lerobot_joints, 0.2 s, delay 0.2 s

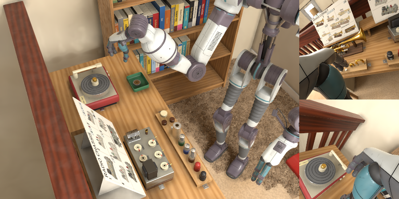R joints 35 2 23 117 -47 -115 33, 535 -512 287, 1 -1 -100, 5 -100 1, 62, tips 21 17 153, 33 99 155, 9 99 154. L joints 61 78 -71 125 43 -58 58, 556 356 213, 0 0 -100, -100 0 0, 119, tips 21 14 152, 30 -130 154, 6 -130 154. Torso joints 569. Base. Camera 1369 478 1404, -48 -45 -75, -68 73 0
{"right_j1.pos": 34.7, "right_j2.pos": 2.3, "right_j3.pos": 22.7, "right_j4.pos": 117.2, "right_j5.pos": -47.0, "right_j6.pos": -115.0, "right_j7.pos": 33.0, "right_grip.pos": 52, "right_thumb_x.pos": 21.3, "right_thumb_y.pos": 16.7, "right_thumb_z.pos": 153.2, "right_index_x.pos": 33.5, "right_index_y.pos": 99.0, "right_index_z.pos": 154.8, "right_middle_x.pos": 8.8, "right_middle_y.pos": 99.3, "right_middle_z.pos": 154.4, "left_j1.pos": 60.8, "left_j2.pos": 77.8, "left_j3.pos": -70.8, "left_j4.pos": 125.0, "left_j5.pos": 43.4, "left_j6.pos": -58.3, "left_j7.pos": 58.5, "left_grip.pos": 100, "left_thumb_x.pos": 21.4, "left_thumb_y.pos": 13.5, "left_thumb_z.pos": 151.9, "left_index_x.pos": 29.9, "left_index_y.pos": -129.6, "left_index_z.pos": 153.6, "left_middle_x.pos": 5.8, "left_middle_y.pos": -130.1, "left_middle_z.pos": 154.5, "t1.pos": 569.3, "forward.pos": 0.0, "left.pos": 0.0, "turn_left.pos": 0.0}

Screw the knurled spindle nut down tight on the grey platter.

{"right_j1.pos": 34.9, "right_j2.pos": 1.7, "right_j3.pos": 22.8, "right_j4.pos": 117.9, "right_j5.pos": -48.0, "right_j6.pos": -115.4, "right_j7.pos": 31.7, "right_grip.pos": 53, "right_thumb_x.pos": 21.1, "right_thumb_y.pos": 16.5, "right_thumb_z.pos": 153.2, "right_index_x.pos": 33.5, "right_index_y.pos": 99.3, "right_index_z.pos": 154.8, "right_middle_x.pos": 8.8, "right_middle_y.pos": 99.8, "right_middle_z.pos": 154.8, "left_j1.pos": 60.8, "left_j2.pos": 77.8, "left_j3.pos": -70.8, "left_j4.pos": 125.1, "left_j5.pos": 43.4, "left_j6.pos": -58.3, "left_j7.pos": 58.5, "left_grip.pos": 100, "left_thumb_x.pos": 21.3, "left_thumb_y.pos": 13.5, "left_thumb_z.pos": 151.9, "left_index_x.pos": 30.0, "left_index_y.pos": -129.5, "left_index_z.pos": 153.6, "left_middle_x.pos": 5.8, "left_middle_y.pos": -130.0, "left_middle_z.pos": 154.5, "t1.pos": 569.0, "forward.pos": 0.0, "left.pos": 0.0, "turn_left.pos": 0.0}
